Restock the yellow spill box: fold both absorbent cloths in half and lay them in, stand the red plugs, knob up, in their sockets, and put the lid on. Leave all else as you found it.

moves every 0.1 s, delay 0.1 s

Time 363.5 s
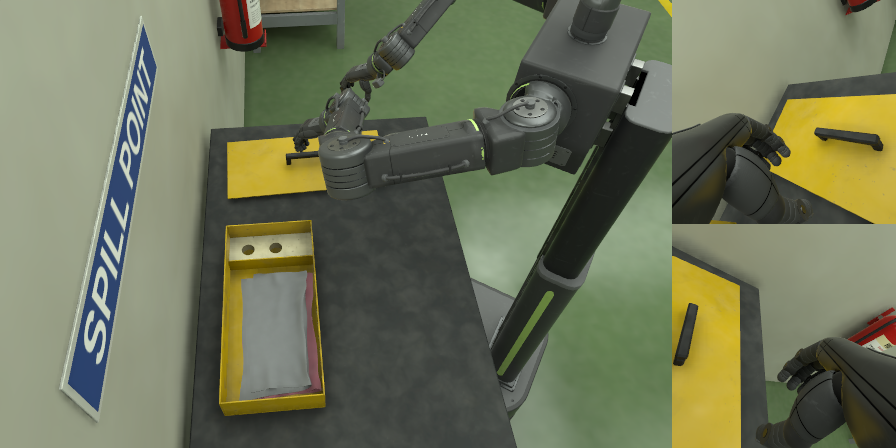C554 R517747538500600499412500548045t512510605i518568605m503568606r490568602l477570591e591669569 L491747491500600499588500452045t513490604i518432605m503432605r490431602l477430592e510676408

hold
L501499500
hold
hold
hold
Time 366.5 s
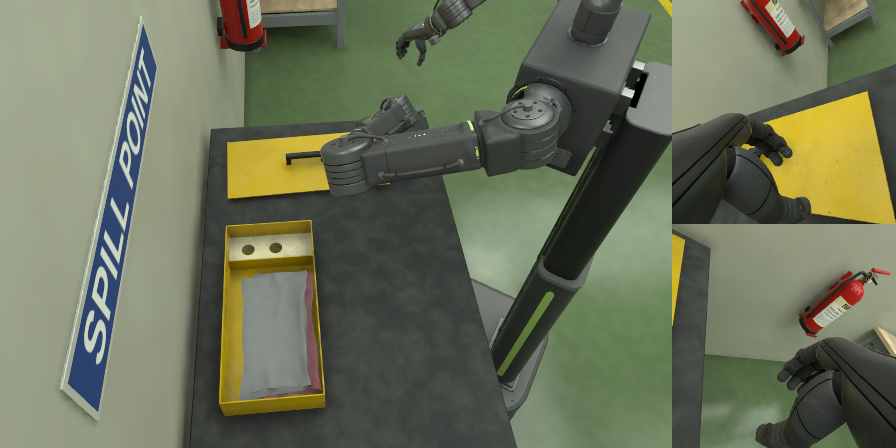C554 R558738572500600500418500557045t512510605i518568605m503568606r490568602l477570591e639663585 L527752499499600500566500425041t513487604i520434605m505434605r492466555l482467550e511682416

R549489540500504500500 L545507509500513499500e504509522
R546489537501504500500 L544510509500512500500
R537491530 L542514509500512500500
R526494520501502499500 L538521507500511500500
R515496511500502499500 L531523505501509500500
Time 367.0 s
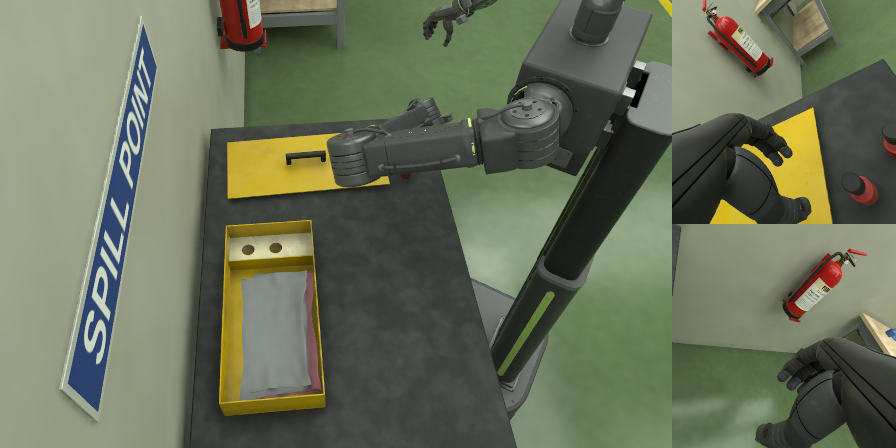C554 R577734588499600500421500561045t512510605i518568605m503568606r490568602l477570591e666665579 L546756504500600500551500414041t513487604i520434605m505434605r492466555l482467550e513688425

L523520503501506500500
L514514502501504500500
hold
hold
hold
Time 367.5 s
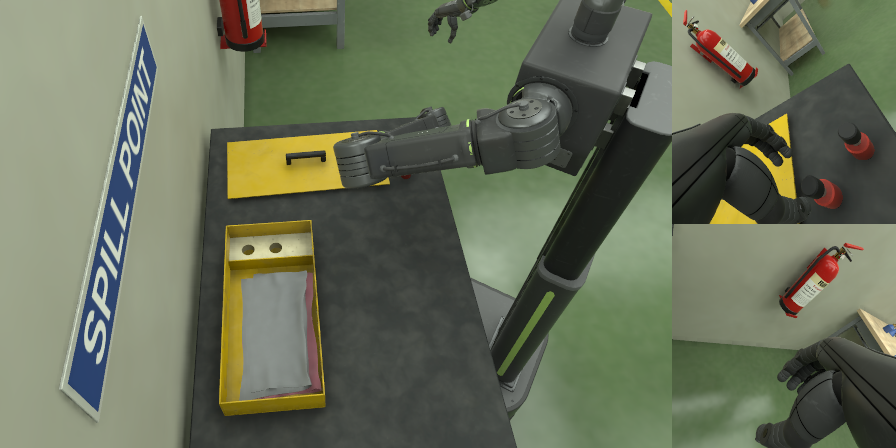C554 R579733590500600500422500562045t512510605i518568605m503568606r490568602l477570591e670665578 L553763505499600500545500411041t513487604i520434605m505434605r492466555l482467550e517694430

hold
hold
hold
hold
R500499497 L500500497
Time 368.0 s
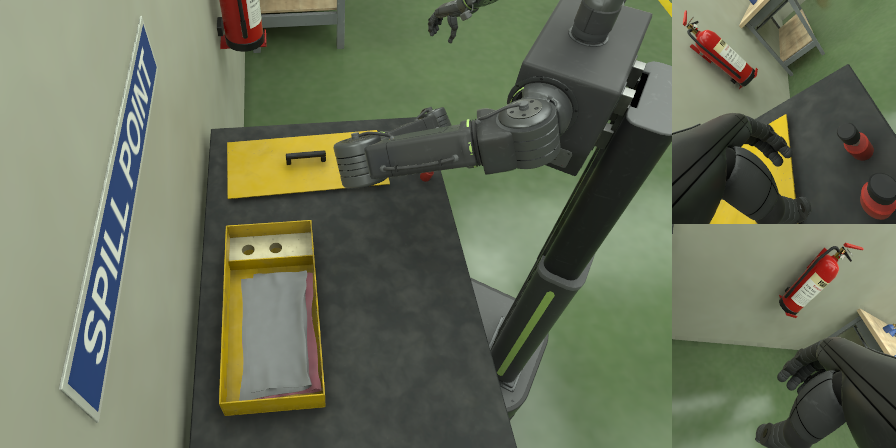C554 R579733590500600500422500562045t512510605i518568605m503568606r490568602l477570591e670665578 L553763505500600500545500410041t513487604i520434605m505434605r492466555l482467550e517694430

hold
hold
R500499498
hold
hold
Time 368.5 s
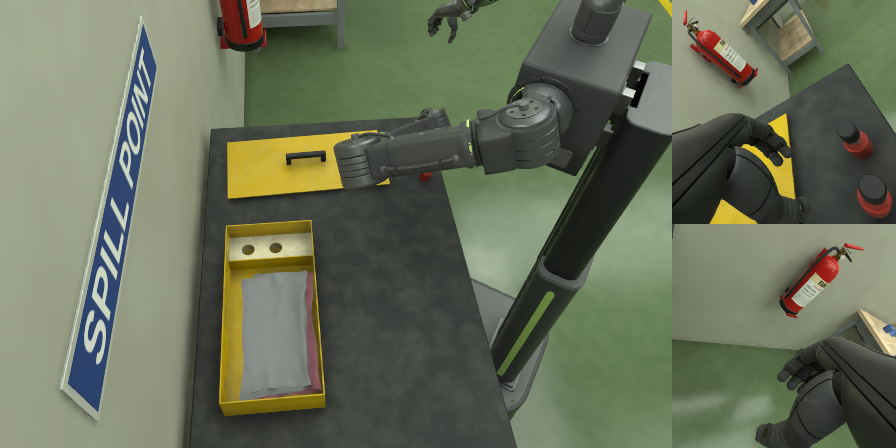C554 R579733590500600500422500562045t512510605i518568605m503568606r490568602l477570591e669665578 L553763505500600500545500410041t513487604i520434605m505434605r492466555l482467550e517694429

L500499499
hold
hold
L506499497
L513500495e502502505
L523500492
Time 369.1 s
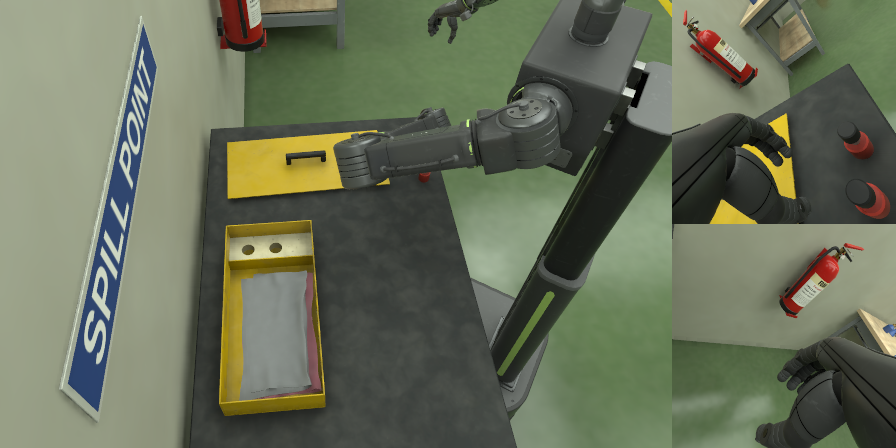C554 R579733590500600500422500562045t512510605i518568605m503568606r490568602l477570591e669665578 L554763505500600500545500411041t513487604i520434605m505434605r492466555l482467550e517695430

L529500490
L529499490
L524499492
L515499495
hold
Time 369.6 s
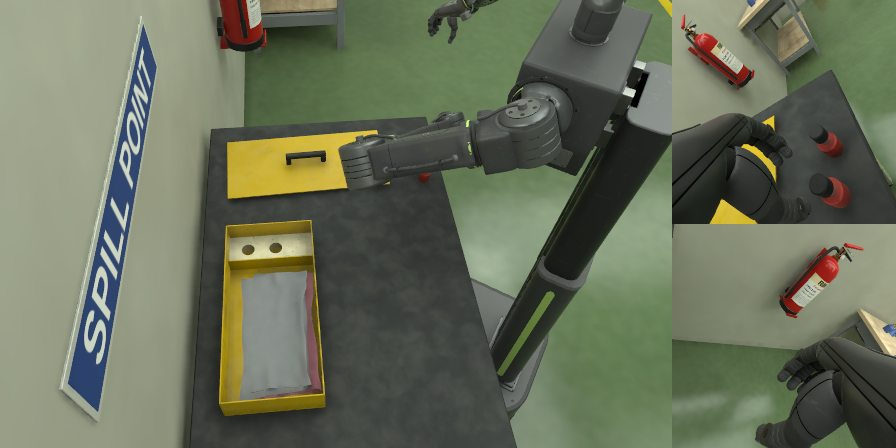C554 R579733590500600500422500562045t512510605i518568605m503568606r490568602l477570591e669665578 L564763502499600500545501411041t513487604i520434605m505434605r492466555l482467550e519699432

hold
hold
L501505500500500499500t500497500i500503500m500502500
L501511501t500495500i500505500m500505500e502502504
L500519502
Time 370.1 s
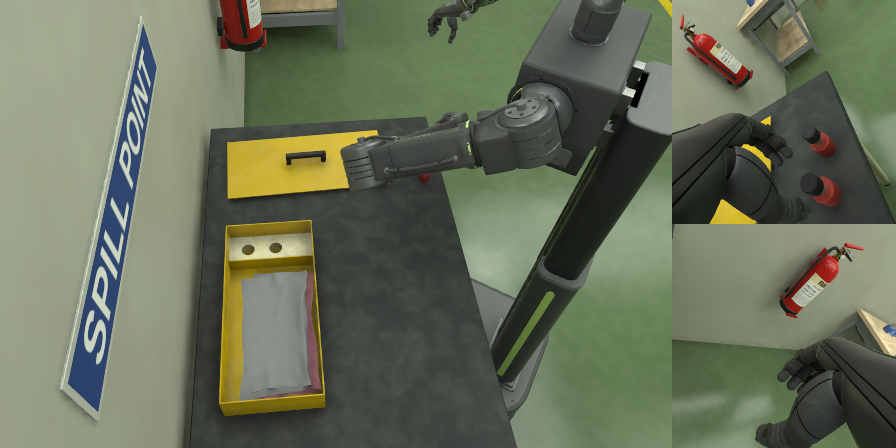C554 R579733590500600500422500562045t512510605i518568605m503568606r490568602l477570591e669665578 L566764502500600500545500411038t513486604i520436605m505435605r492466555l482467550e520700432

L500523501t500496500i500505500m500505500
L500523500t500497500i500504500m500505500
L501519499t500497500i500504500m500505500
L500512498500500500500t500497500i500504500m500505500
Lt500497500i500504500m500505500
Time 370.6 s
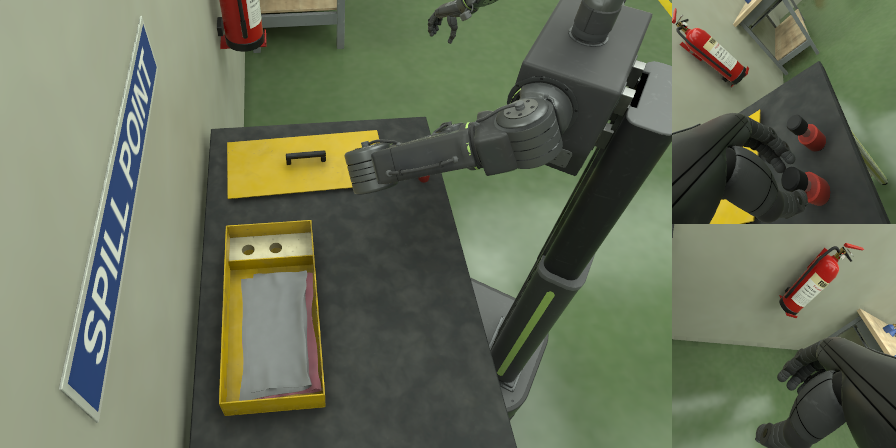C554 R579733590500600500422500562045t512510605i518568605m503568606r490568602l477570591e669665578 L565773503500600500545500411025t513481604i520443605m505443605r492466556l482467550e522703433

Lt500497500i500504500m500505500
Lt500497500i500504500m500505500
Lt500497500i500504500m500505500
Lt500501500i500505500m500499500
Lt500498500i500501500m500501499
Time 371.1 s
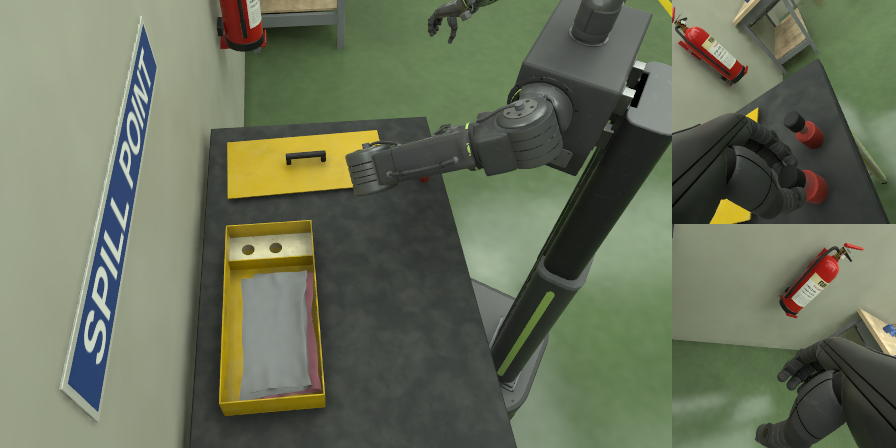C554 R579733590500600500422500562045t512510605i518568605m503568606r490568602l477570591e669665578 L565774502501600500545500411017t513479604i520448605m505449606r492466556l482467550e523704433

Lt500492498i500502499m500503498r500500498l500500499
Lt500493499i500500499l501500498
Li500502499r500500497
Li499503499m500504499l501500498
Lr500500498l500500498
Lr500499498l500500498
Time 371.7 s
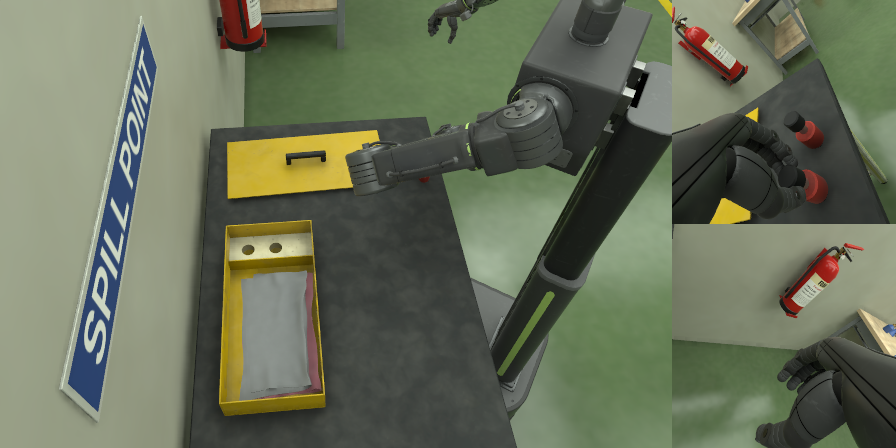C554 R579733590500600500422500562045t512510605i518568605m503568606r490568602l477570591e669665578 L565774502501600500545500411016t513478604i520448605m505449605r492467553l482467548e523704433

hold
L501497499t501493499l500499499
L501492499r500499499l500499499
L499482498500499500500
L495470496t500493498r500499499e490484499
L488459493500497500500e485476494
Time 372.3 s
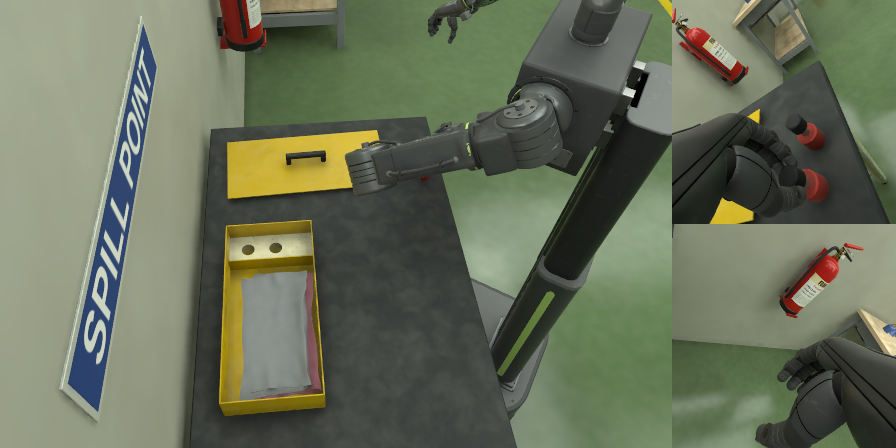C554 R579733590500600500422500562045t512510605i518568605m503568606r490568602l477570591e669665578 L565770502501600500545500411016t513477605i520448605m505449605r492465550l482466545e521702432

L480452488500495500500l500500499e482470488
L470454482500492500500t500492498i500504499m500504498r500500499e481468477
L460462476500489500500e482469466
L451473471500487500500e485472456
L444482467500485500500r500500499e489474449
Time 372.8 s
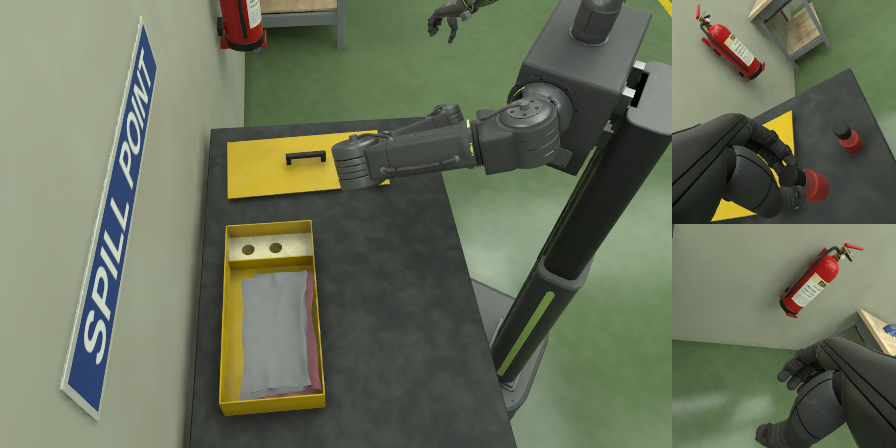C554 R579733590500600500422500562045t512510605i518568605m503568606r490568602l477570591e669665578 L556754497501600500552500415016t513477604i520448605m505449605r492465549l482466545e515692425

L441489465500484501500e493476446
L439492464500484501500
L439494464499484500500
L438496464499484500500
L439498464499484500500
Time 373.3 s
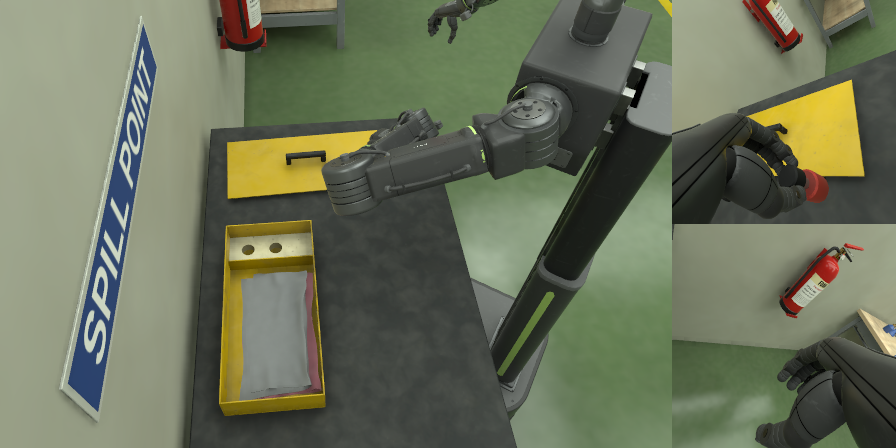C554 R579733590500600500422500562045t512510605i518568605m503568606r490568602l477570591e669665578 L532749483501600500570500428016t513477604i520448605m505449605r492465548l482466544e512682403

L438499463500484501500e509484461
L439499463500483501500e509485467
L439499463500483501500e509486471
L439499464500483501500e509490476
L438499464500484501500e508491480
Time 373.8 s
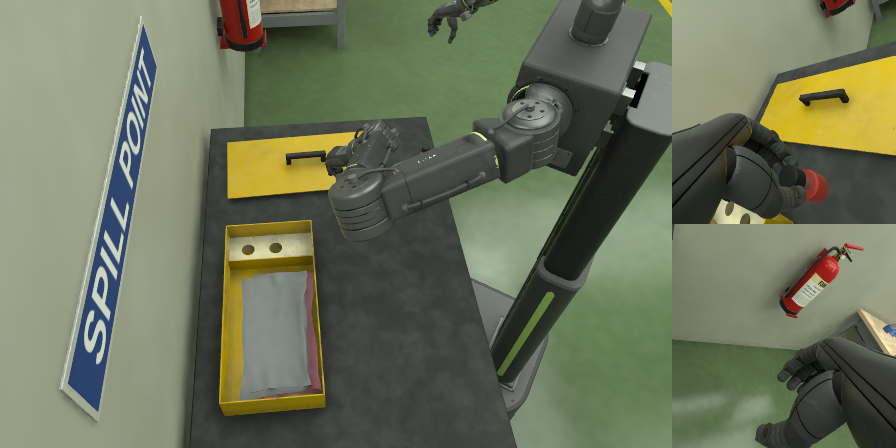C554 R579733590500600500422500562045t512510605i518568605m503568606r490568602l477570591e669665578 L506748468501600500585499447016t513477604i520448605m505449605r492465548l482466544e516675386

L438499464500484501500e506491485
L438499464500484501500
L439499464500483500500
L439499464500483500500
L440500465500484501500
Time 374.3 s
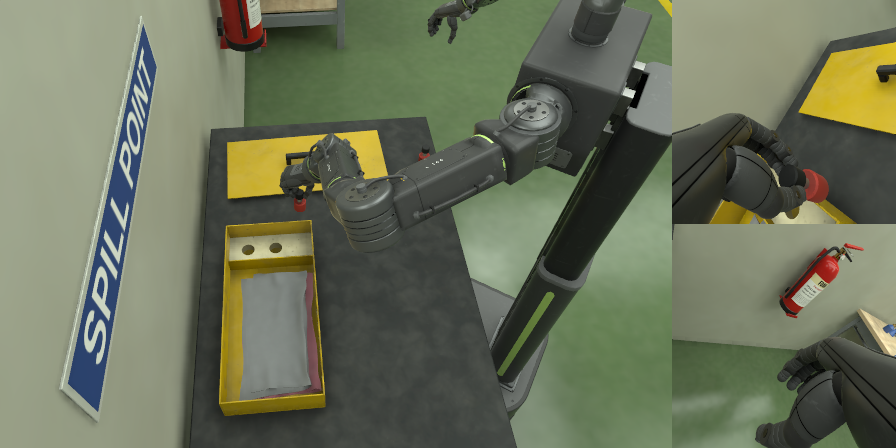C554 R579733590500600500422500562045t512510605i518568605m503568606r490568602l477570591e669665578 L480749454501600500595499468016t513477604i520448605m505449605r492465548l482466544e519672379

L441501465499484501500
L446507468499486501500
L455515473500488501500
L468524481500491501500e492510519
L481530488
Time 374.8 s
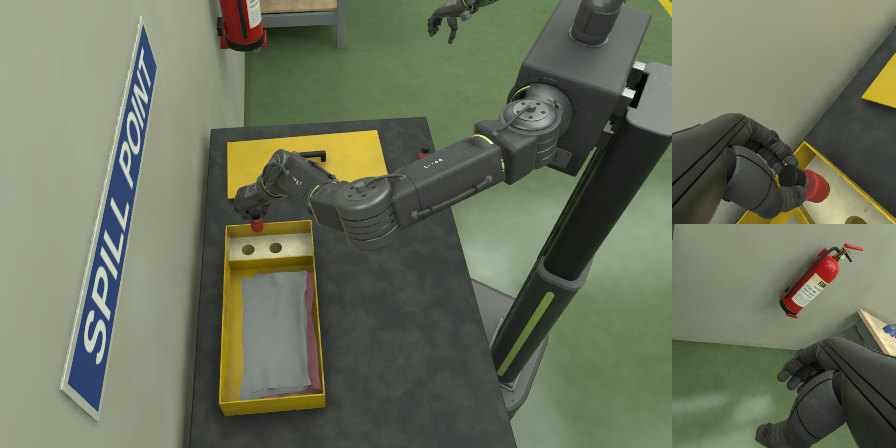C554 R579733590500600500422500562045t512510605i518568605m503568606r490568602l477570591e669665578 L455751440501600500599499489016t513477604i520448605m505449605r492465548l482466544e518673381

L491529494499497501500
L498523498
L501515500
hold
hold
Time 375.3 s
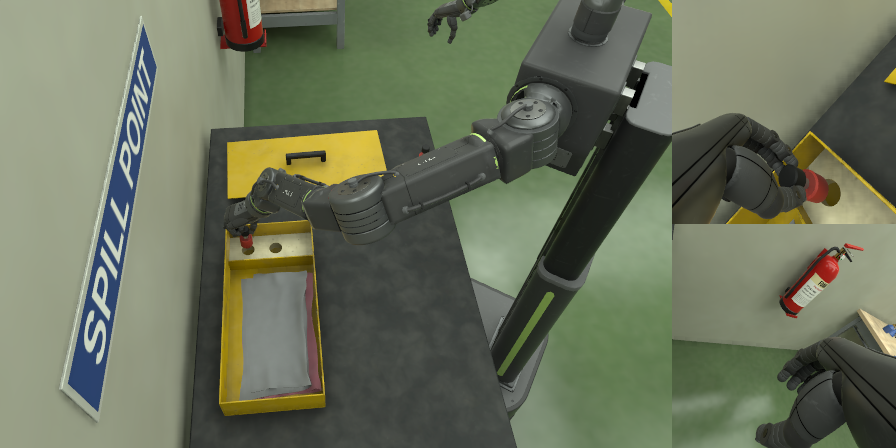C554 R579733590500600500422500562045t512510605i518568605m503568606r490568602l477570591e669665578 L450761437501600500600499495016t513477604i520448605m505449605r492465548l482466544e516677387

hold
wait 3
L502499500
L502499501
hold
hold
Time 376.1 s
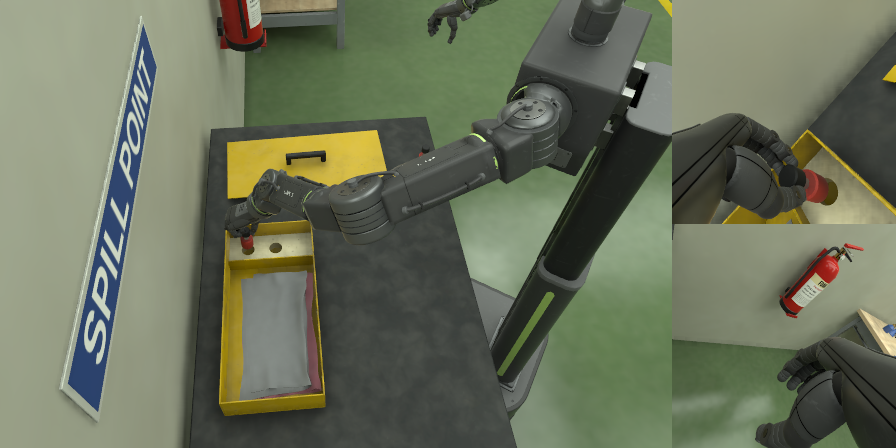C554 R579733590500600500422500562045t512510605i518568605m503568606r490568602l477570591e669665578 L450762437501600499600499495016t513477604i520448605m505449605r492465548l482466544e516678387

Lt501492498m500504499l500499499
hold
hold
L501500499
L501503499
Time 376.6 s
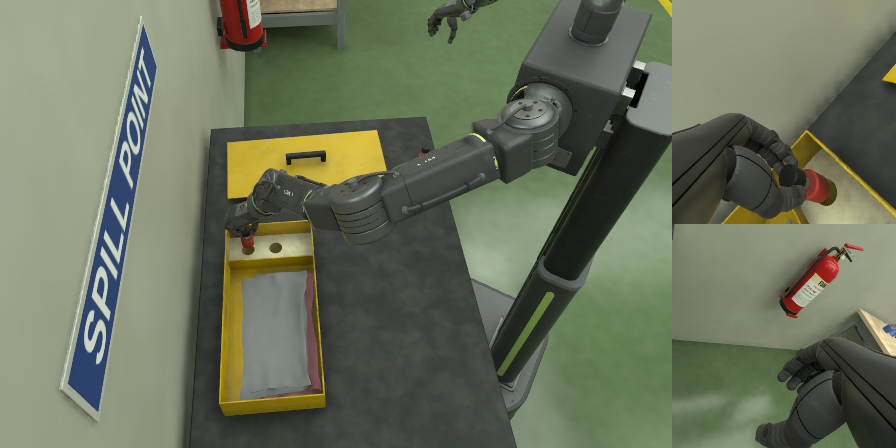C554 R579733590500600500422500562045t512510605i518568605m503568606r490568602l477570591e669665578 L451762437501600499600499495016t514477604i520448605m506449606r492465548l482465543e516678387

L500505499
L500506500
L501506500
L501507500
L501507499
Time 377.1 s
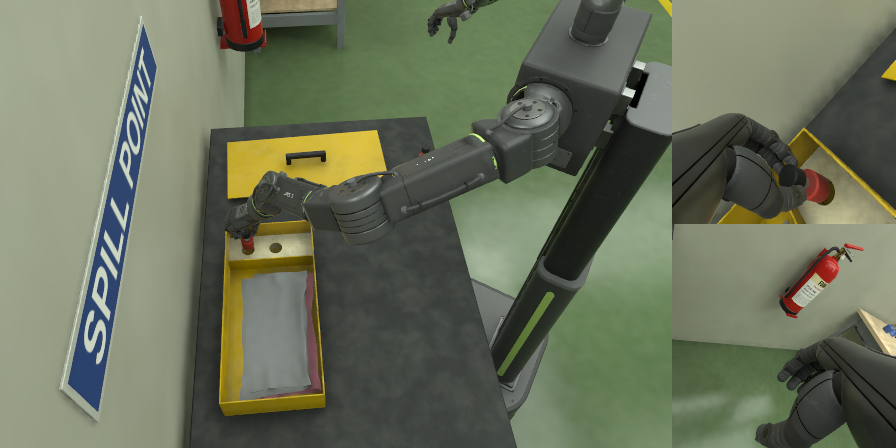C554 R579733590500600500422500562045t512510605i518568605m503568606r490568602l477570591e669665578 L450764437501600499600499494016t514477604i520448605m506449606r492465548l482465543e516679388

L501507499
L501506499
L501506500
L501506500
L501507500
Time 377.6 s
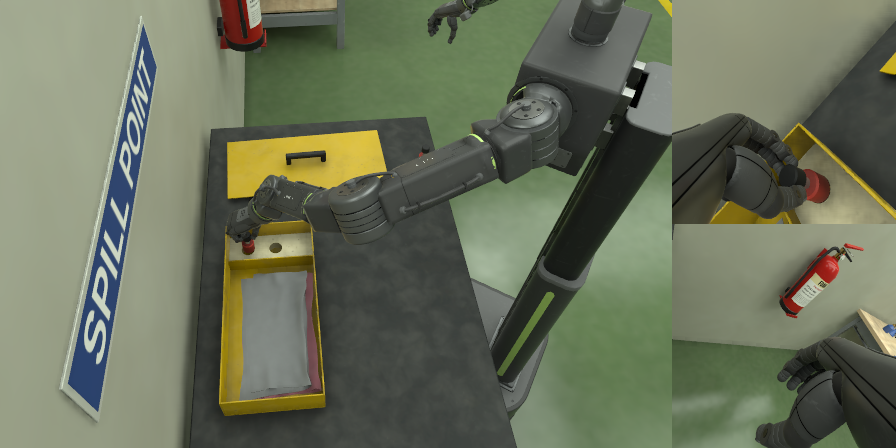C554 R579733590500600500422500562045t512510605i518568605m503568606r490568602l477570591e669665578 L450767437501600499600499495016t514477604i520448605m506449606r492465548l482465543e516681389

L501507499
L501507499
L501507499
L501506499
L501506500
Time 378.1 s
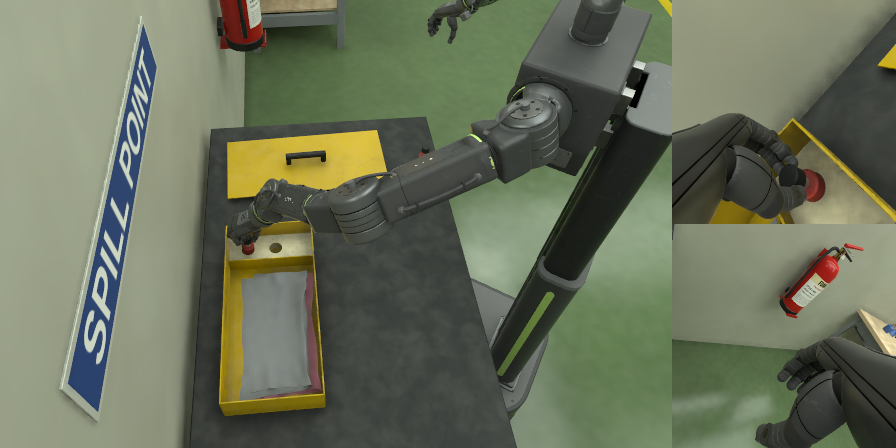C554 R579733590500600500422500562045t512510605i518568605m503568606r490568602l477570591e669665578 L450771437501600499600499495016t514477604i520448605m506449606r492465548l482465543e516683391

L501506500
hold
hold
hold
Lt501495499i499503499m500503499
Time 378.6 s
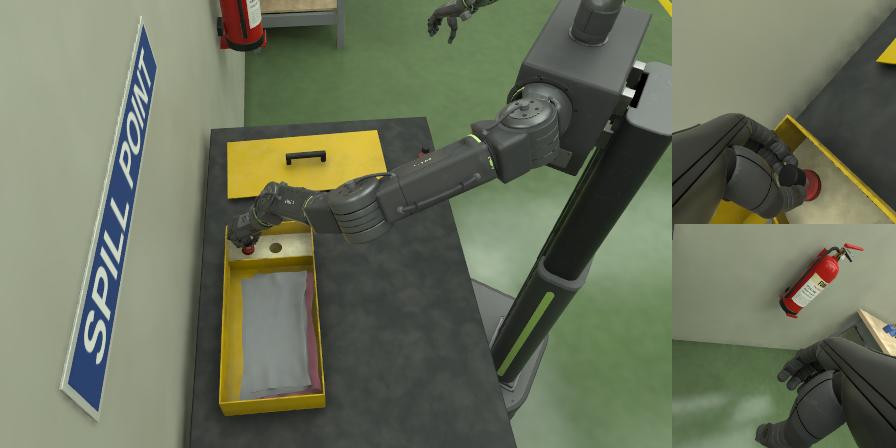C554 R579733590500600500422500562045t512510605i518568605m503568606r490568602l477570591e669665578 L450773437500600500600500495016t514477604i520448605m506449605r492465548l482465543e516684392

Lt500498500i500501500m500501500
Lt500501500i500499500m500499500
Lt500501500i500498500m500498500
Lt500502500i500498500m500498500
Lt500503500i500497500m500498500
Lt500506500i500493500m500492500r500500501l500500501
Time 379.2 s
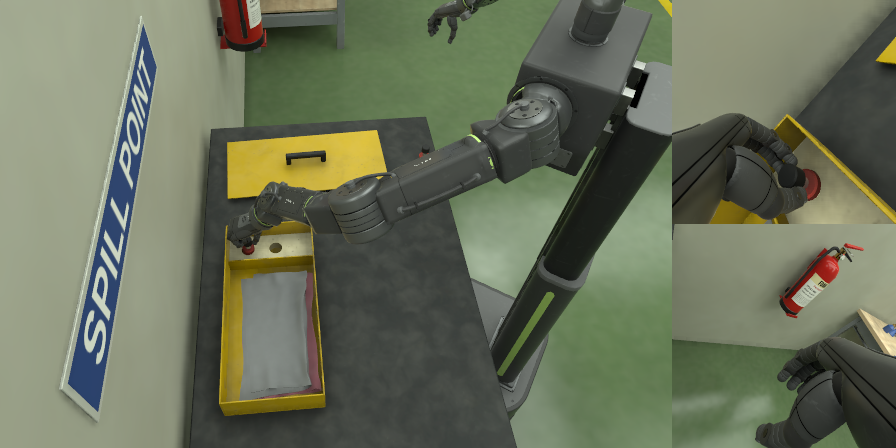C554 R579733590500600500422500562045t512510605i518568605m503568606r490568602l477570591e669665578 L450773437501600499600499495020t514479605i520446605m506447606r492465548l482465543e516684392

Lt499510500i500489500m500487500r500501504l500500502
Lt499507500r500501503l501502504
Lt499503500l500501502
Lr500500502l501502503
Li499499500
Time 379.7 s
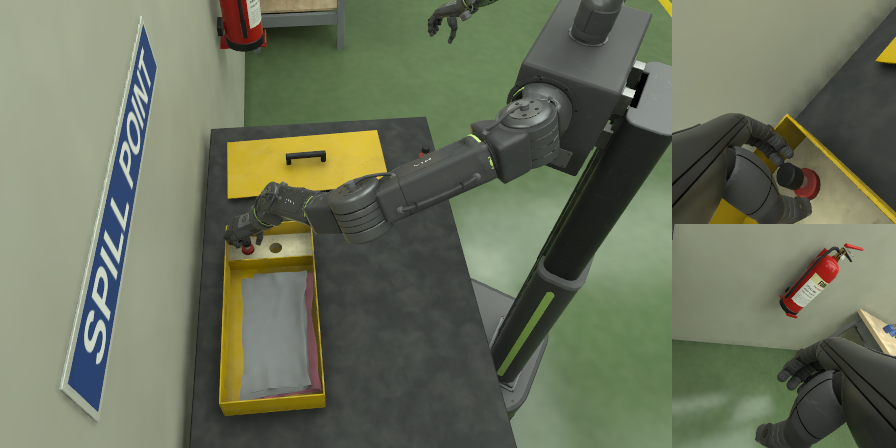C554 R579733590500600500422500562045t512510605i518568605m503568606r490568602l477570591e669665578 L450773437501600499600499495040t513488605i521434605m506434606r492466552l482467548e516684392

Lm499499499l501501502
Lr500500502
L501499499l500500501
L501498499
L501496499r500500501
L500489499
L501479500m500499501e499487493
L503465501501501500500m500500501e499479487
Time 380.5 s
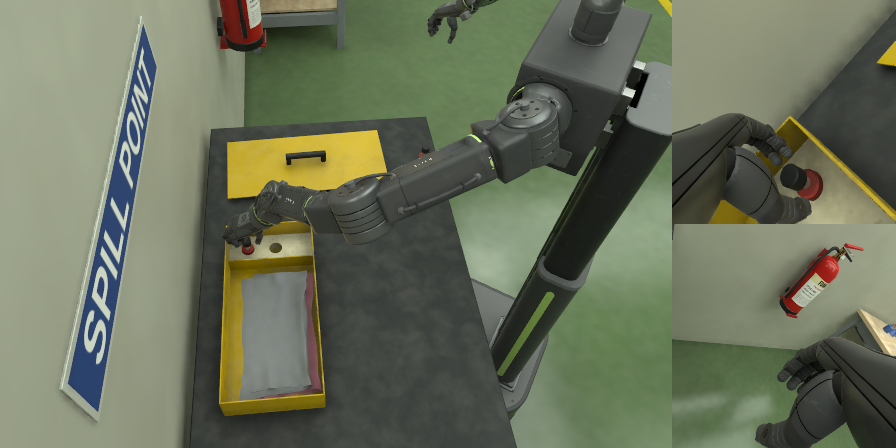C554 R579733590500600500422500562045t512510605i518568605m503568606r490568602l477570591e669665578 L450771437500600499600500495041t513487605i520434605m505433605r492466555l482468550e516683391

L508455504501502500500
L519458512501506500500
L532469520500511500500
L545484529500516500500
L554494536500519500500
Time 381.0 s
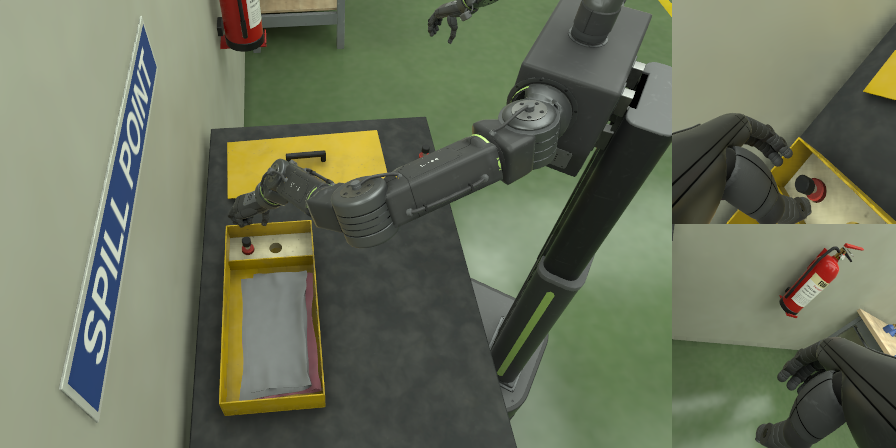C554 R579733590500600500422500562045t512510605i518568605m503568606r490568602l477570591e670665578 L459755443500600500599500484041t513487605i520434605m505433606r492466555l482468550e517675383

L559500540500520500500e500500500
L561501541501521500500e498501505
L562500541501521499500
L563500541500521499500
L562500542500521499500
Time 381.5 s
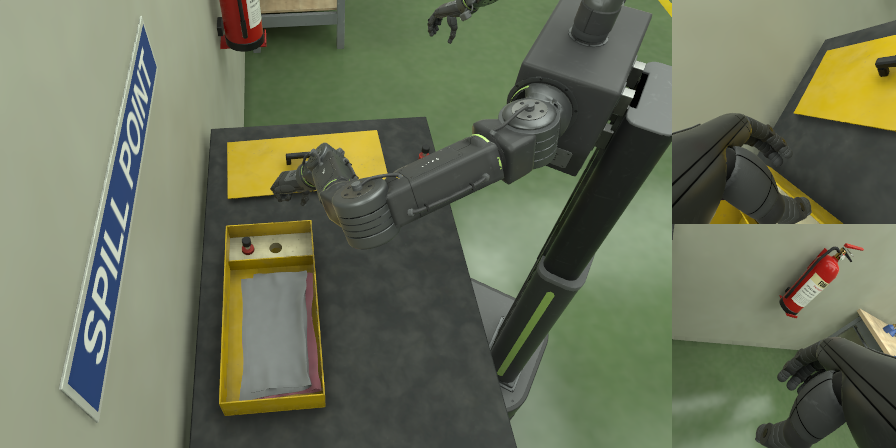C554 R579733590500600500422500562045t512510605i518568605m503568606r490568602l477570591e669665578 L481755458499600500591501459041t513487605i520434605m505434606r492466555l482468550e517675383

L562500542500521499500
L561500541501521499500e492508524
L561500541501521499500e491507529
L561499540500521500500
L561499540500521500500
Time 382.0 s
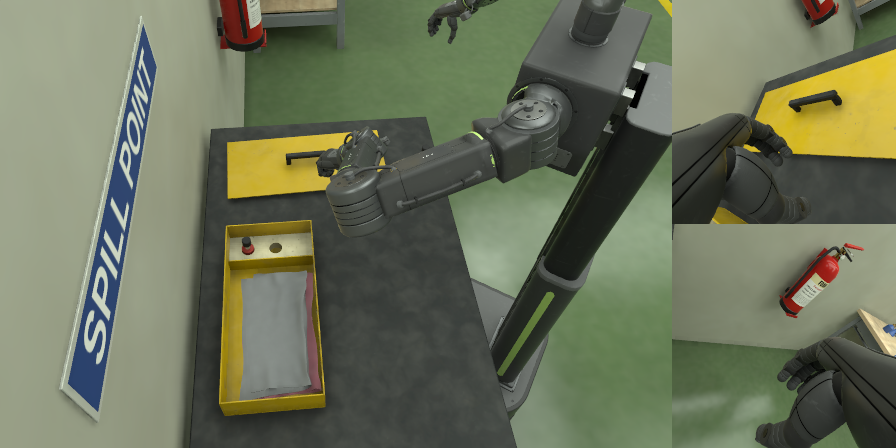C554 R579733590500600500422500562045t512510605i518568605m503568606r490568602l477570591e669665578 L509756478500600500573500431041t513487605i520434605m505434606r492466555l482468550e514679394

L561499540500521500500
L561500540501521499500e495511544
L561500540500521499500
L560499540500521500500
L560499540500521500500e502510553
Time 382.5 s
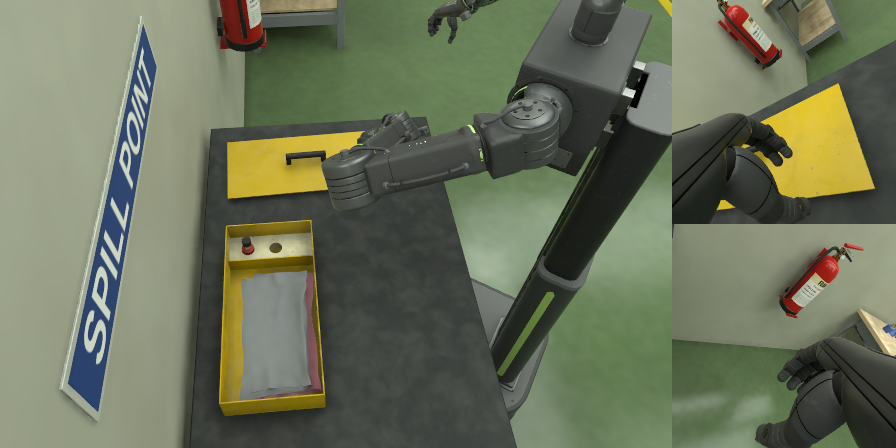C554 R579733590500600500422500562045t512510605i518568605m503568606r490568602l477570591e669665578 L532756494500600500551500414041t513487605i520434605m505434606r492466555l482468550e512683408

L560499540501520500500e506510555
L560501539501520499500e509509555
L558504537501520499500e513510553
L551511533500518499500e516512548
L543517527500515500500e517514540
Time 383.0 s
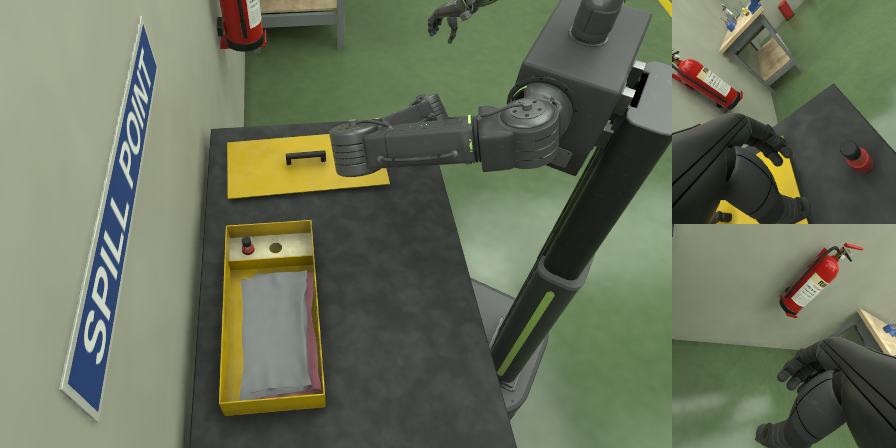C554 R579733590500600500422500562045t512510605i518568605m503568606r490568602l477570591e669665578 L556756511500600500524500403041t513487605i520434605m505434606r492466555l482468550e514688431

L531518519501511500500
L521515512501507500500
R500499498 L511510506
hold
hold
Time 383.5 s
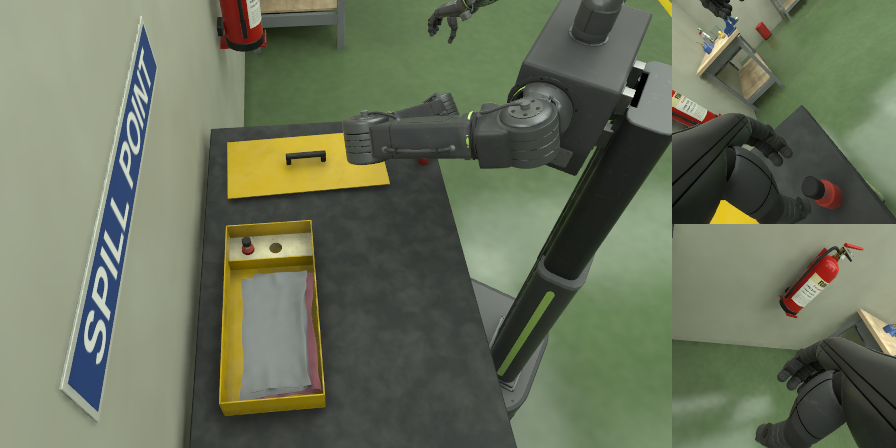C554 R579733590500600500422500562045t512510605i518568605m503568606r490568602l477570591e669665578 L567763518500600500511500401041t513487605i520434605m505434606r492466555l482468550e520693443

hold
L500499498
hold
L500500498t500497500i500503500m500504500
L499506499t500495500i500505500m500506500
L498512499t500495500i500505500
L499519499t500495500i500505500m500506500
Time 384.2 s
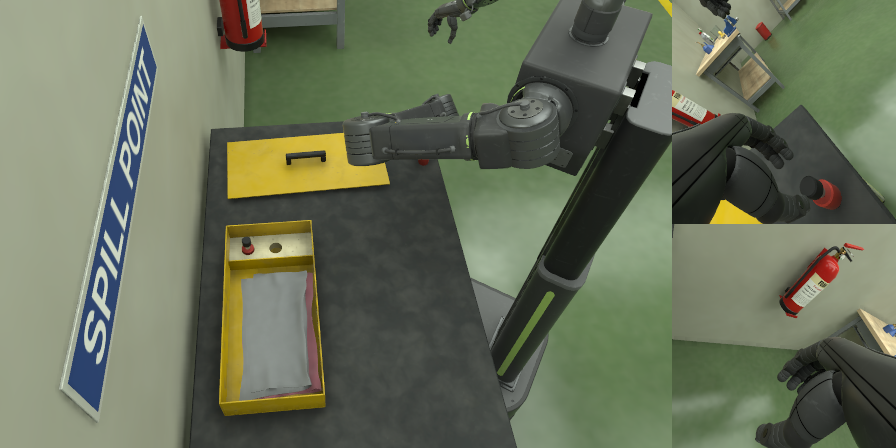C554 R579733590500600500422500562045t512510605i518568605m503568606r490568602l477570591e669665578 L567764518500600500512500401034t513484605i520438605m505438606r492466555l482468550e520693443

L499522499t500496500i500505500m501506500
L500522498t500496500i500505500m501506500
L500519498t500496500i500505500m500506500e505509501
L501512498t500495500i500505500m500506500
Lt500495500i500506500m500506500
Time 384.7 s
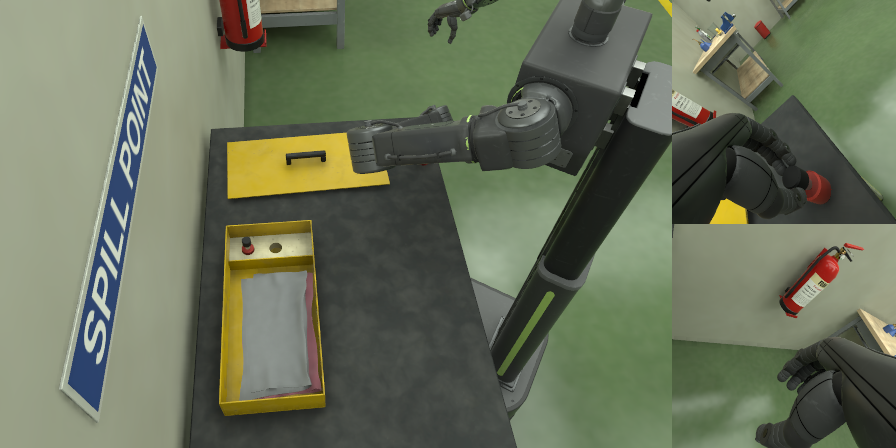C554 R579733590500600500422500562045t512510605i518568605m503568606r490568602l477570591e669665578 L566773518500600500512500401020t513478605i520445606m505447606r492466555l482468550e523699443

L500501499t500500499i500506500m500501500
Lt500496499i500502500m500503499
Lt501490497i500502498m499504497r500500498l500499499
Lt501491498m500504498l500500498
Lt501493499i499502499m500503499r500500498
